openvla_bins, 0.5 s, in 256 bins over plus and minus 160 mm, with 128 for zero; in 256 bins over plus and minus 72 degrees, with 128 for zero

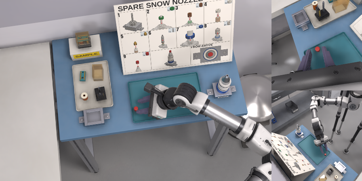R 19 58 1640, -63 19 75, 12 -93 34, 31. Camera 2465, -4 -35 -94

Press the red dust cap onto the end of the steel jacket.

115 131 141 128 128 128 71
